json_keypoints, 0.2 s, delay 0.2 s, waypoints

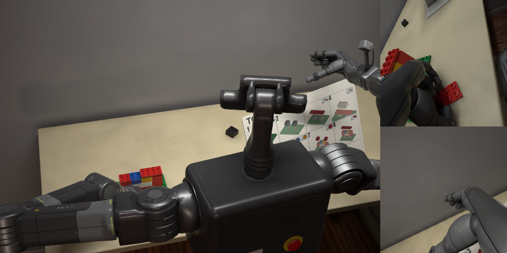R 370 -335 384, 51 74 -43, 82 -57 -1, 96, tips 15 -12 123, 21 106 124, 4 106 125, -13 107 122, -28 104 102. L 300 206 2, 0 0 -100, -38 93 0, 25, tips 17 -19 106, 16 -75 108, 6 -43 74, -10 -40 66, -22 -39 59. Base. Camera -701 433 1297, 69 -26 -67, -33 -94 3
{"right": {"points": [308.1, -424.0, 435.4, 322.0, -301.9, 383.9, 417.2, -368.1, 383.3], "thumb": [14.9, -12.0, 123.1], "index": [21.1, 105.6, 124.2], "middle": [3.9, 106.3, 125.3], "ring": [-12.5, 106.7, 121.6], "little": [-28.2, 104.4, 102.2]}, "left": {"points": [300.5, 205.9, 122.4, 291.6, 226.7, 2.4, 308.5, 185.1, 2.4], "thumb": [16.6, -19.2, 106.4], "index": [16.3, -74.9, 107.5], "middle": [6.0, -43.3, 74.1], "ring": [-9.7, -40.2, 66.2], "little": [-21.7, -39.4, 59.4]}, "base": [0.0, 0.0, 0.000]}

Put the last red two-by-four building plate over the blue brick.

{"right": {"points": [308.5, -424.5, 435.1, 322.6, -302.4, 383.6, 417.7, -368.7, 383.0]}, "left": {"points": [299.9, 205.7, 113.9, 292.5, 223.7, -6.0, 307.2, 187.8, -6.1], "thumb": [16.6, -23.3, 106.3], "index": [16.4, -70.6, 107.9], "middle": [6.0, -43.3, 74.2], "ring": [-9.7, -40.2, 65.9], "little": [-21.2, -39.5, 58.8]}, "base": [-0.2, 0.2, 0.000]}
